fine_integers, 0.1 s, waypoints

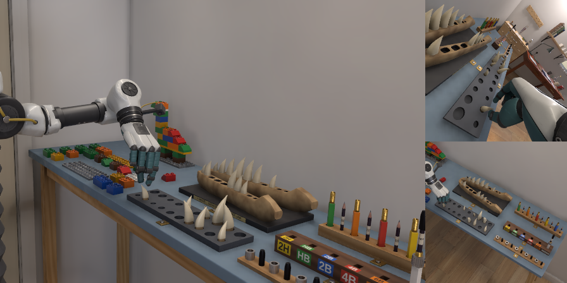R 407 -311 867, -11 -4 -99, -7 -100 5, 9, tips 15 30 125, 15 64 126, 7 44 74, -10 41 66, -21 39 60. Base. Camera -250 -1221 1195, 68 70 -20, 72 -69 4
40661,-31107,86699,30878,-1111,-1663,871,1515,3023,12477,1533,6389,12576,661,4401,7399,-998,4061,6564,-2119,3878,5968,0,0,0

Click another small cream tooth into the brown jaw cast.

40537,-31111,86469,30868,-1018,-1694,929,1437,2988,12385,1522,6377,12571,657,4405,7413,-1005,4064,6485,-2184,3971,5921,8,1,-2
